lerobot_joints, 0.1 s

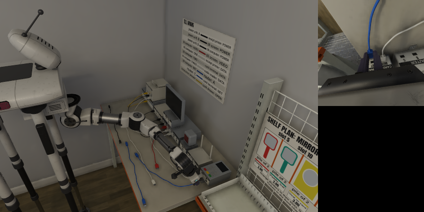R joints 15 82 94 60 -61 -77 -79, 791 -464 842, 42 -1 -91, 1 100 0, 14. Torso joints 662. Base. Camera 290 -1094 1850, 34 77 -55, 92 -40 0
{"j1.pos": 14.8, "j2.pos": 82.5, "j3.pos": 94.0, "j4.pos": 60.4, "j5.pos": -60.9, "j6.pos": -77.0, "j7.pos": -79.5, "grip.pos": 13, "t1.pos": 662.0, "forward.pos": 0.0, "left.pos": 0.0, "turn_left.pos": 0.0}

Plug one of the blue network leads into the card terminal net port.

{"j1.pos": 15.9, "j2.pos": 82.0, "j3.pos": 93.5, "j4.pos": 56.3, "j5.pos": -61.0, "j6.pos": -75.7, "j7.pos": -76.7, "grip.pos": 0, "t1.pos": 662.1, "forward.pos": 0.1, "left.pos": 0.0, "turn_left.pos": 0.0}
